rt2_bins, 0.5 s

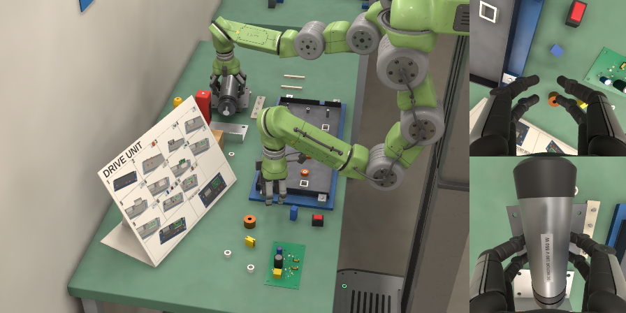R 625 -347 75, -4 -14 -99, -99 -12 5, 53, tips 18 -35 146, 18 35 146, -18 35 146, -18 -34 146. L 380 190 84, 1 -1 -100, -36 93 -1, 27, tips 18 22 146, 18 -21 146, -18 -22 146, -18 22 146. Base. Camera 179 1515 1246, 18 -77 -61, -98 -21 -2

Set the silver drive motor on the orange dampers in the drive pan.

0 128 126 153 154 123 128 178 128 128 128 128 128 128 128 128 128 128 128 128 128 128 128 128 128 128 200 128 128 128 128 128 128 128 128 128 128 128 128 128 128 128
